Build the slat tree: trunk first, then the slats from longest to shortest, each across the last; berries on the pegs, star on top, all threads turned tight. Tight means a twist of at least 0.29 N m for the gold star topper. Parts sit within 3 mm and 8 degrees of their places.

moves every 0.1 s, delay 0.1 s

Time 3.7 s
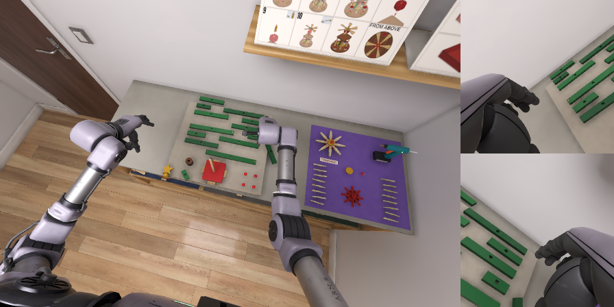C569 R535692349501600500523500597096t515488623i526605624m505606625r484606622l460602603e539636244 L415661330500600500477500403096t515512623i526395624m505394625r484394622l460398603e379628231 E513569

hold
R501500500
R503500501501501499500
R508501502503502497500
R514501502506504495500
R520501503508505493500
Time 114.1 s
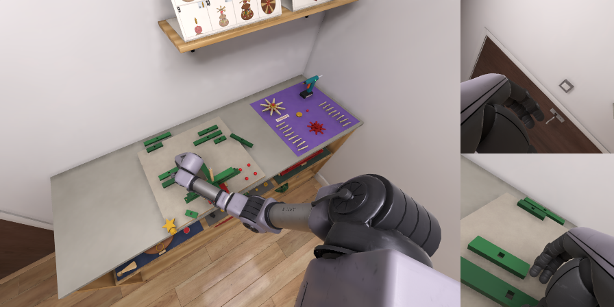C557 R440704355488599492447500585036t515521624i523572625m505573625r489540566l473537559e522646288 L395636208436572527557567453042t515482624i523424625m505425625r487424622l466424609e505653153 E440558

hold
hold
R500504500
R500510500
R500516500
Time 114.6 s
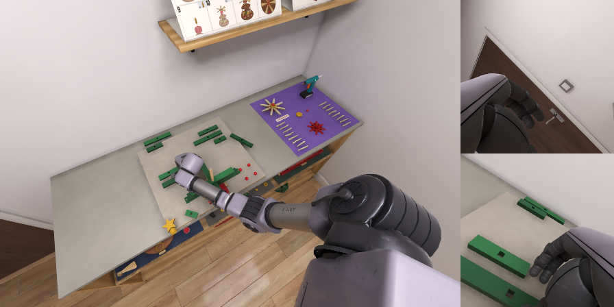C557 R440705356488599492447500585036t515521624i523572625m505573625r489540566l473537559e522646288 L395636209436572527557568453042t515482624i523424625m505425625r487424622l466424609e505653152 E440558

R500519499
R500518499
R500516500
R500511500
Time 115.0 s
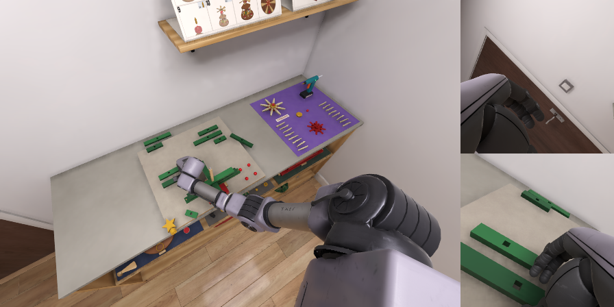C557 R440712355488599492447500585036t515521624i523572625m505573625r489540566l473537559e520645288 L395636208436572527557567453042t515482624i523424625m505425625r487424622l466424609e505653152 E440558

R500505501
R500503500
Rm500501501
hold
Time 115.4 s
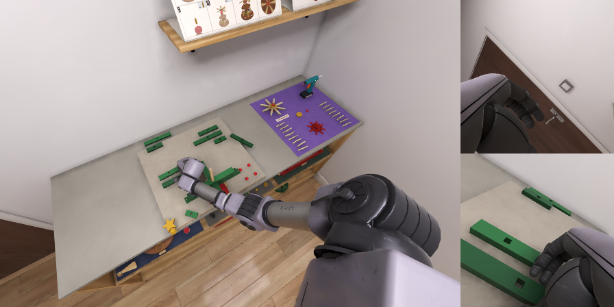C557 R440714356488599493447500585035t515521624i523572625m505571624r489540566l473537559e519644289 L395636209436572527557568453042t515482624i523424625m505425625r487424622l466424609e505653152 E440558

Rt500501500i500499500m500501501
Rt500504500i500496500m500497501
hold
Rt500504500i500496500m500497501
Rt500503500i500496500m500496500
Rt500503500i500496500m500496500
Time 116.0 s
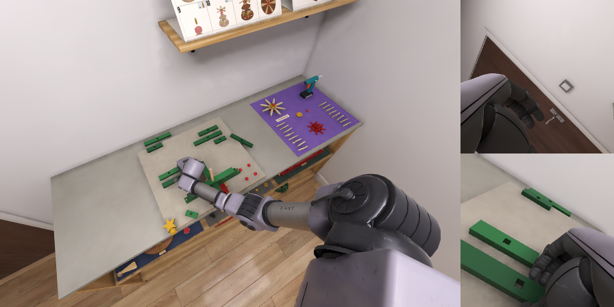C557 R440714356488599493447499585029t515525624i522568625m505569625r489540566l473537559e519644289 L395636209436572527557568453042t515482624i523424625m505425625r487424622l466424609e505653152 E440558

Rt500503500i500496500m500495500
Rt500499500i500501500
Ri500501500m500495500
Rm500495500
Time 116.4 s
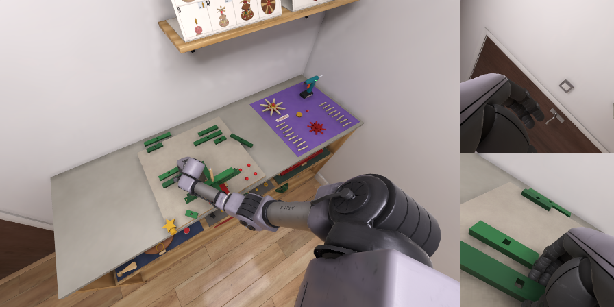C557 R440714356488599493447499585025t515527624i522566625m505567625r489540566l473537559e519644289 L395636209436572527557568453042t515482624i523424625m505425625r487424622l466424609e505653152 E440558

Rm500494500
Rm500494499
Rm500493499
Rt500505499i500498499m500496498
Rt501517496i499492498m500491497r500501498l500501498
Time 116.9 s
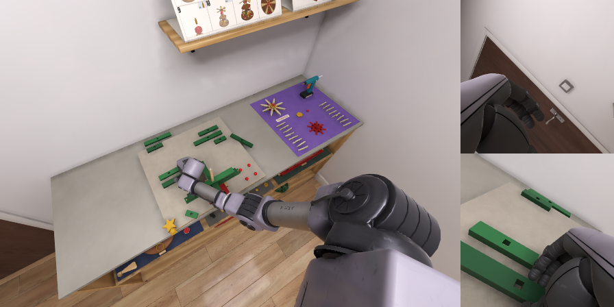C557 R440714356488599493447499585026t515525624i522566625m505565626r489540566l473537559e519644289 L395636209436572527557568453042t515482624i523424625m505425625r487424622l466424609e505653152 E440558

Rt503528491i499487496m500487494r500500497l500500497
R502503497t503529489i499486496m500484493r500500497
R502500497i499485495m500483492r500500497l500500498
R502495498m500483493r500500497l500500498
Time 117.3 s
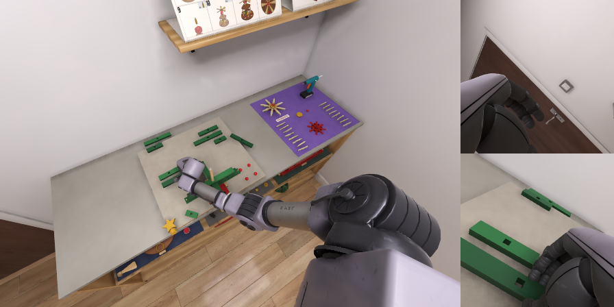C557 R440714356488599493447499585020t515529624i522564625m505564625r489540563l473537557e519644289 L395636209436572527557568453042t515482624i523424625m505425625r487424622l466424609e505653152 E440558

R501486499t503524491i499487496m500485494r500500497l500500498
R500479501t502519494i499490497m500488495r500501497l500500498
R500480500r500501497l500501498
R500487500l500501498
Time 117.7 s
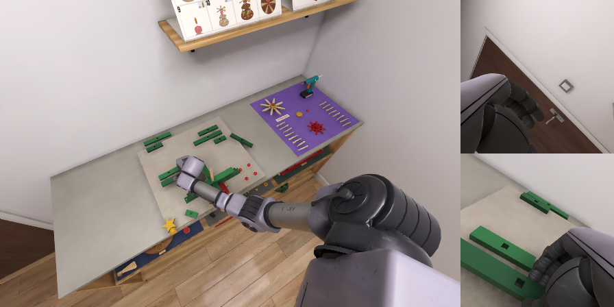C557 R440709355488599493447500585021t515529624i522564625m505564625r489541559l473538554e521645288 L395636209436572527557568453042t515482624i523424625m505425625r487424622l466424609e505652152 E440558

R500494500r500501498l500501498
hold
R500499500
Rr500501499l500501499
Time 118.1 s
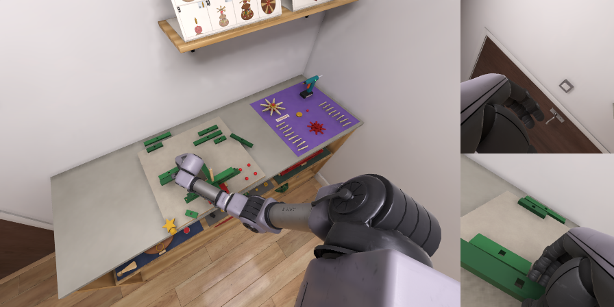C557 R440705355488599492447500585021t515528624i522564625m505564625r488542556l473539552e522646288 L395636209436572527557568453042t515482624i523424625m505425625r487424622l466424609e505653152 E440558

R499498500
R495489503500497500500
R490476505500493500500
R486462509500490500500t502522493i499489497l500501500
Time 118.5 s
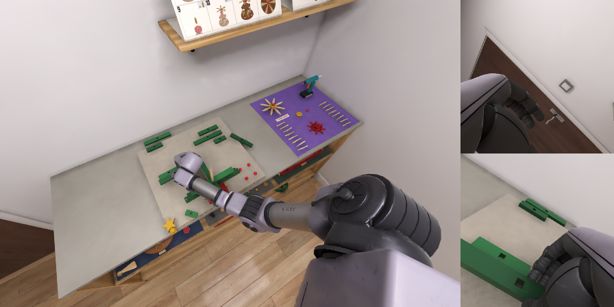C557 R439702356488599492445500583021t515528624i522564625m505564625r488543556l472540551e521645288 L395636208436572527557567453042t515482624i523424625m505425625r487424622l466424609e505652152 E440558

R483453510500488500500t502520494i499490497m500489496
R480447511500487501500t502522493i499489497m500488496
R481447510499486501500t502520494i499490497
R491451507499486500500
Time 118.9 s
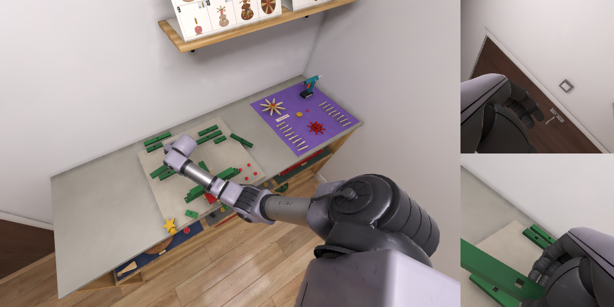C557 R432683360489599490431500573021t515528624i522564625m505564626r488543556l472541551e517641294 L395636208436572527557568453042t515482624i523424625m505425625r487424622l466424609e505652152 E440558

R505456504500486500500m500489495
R525464499500487500500t502524492i499489496m500488494
R540469494499487501500t502527491i499487496m500486494
R547473492499487501500t503530488i499486495m500485493
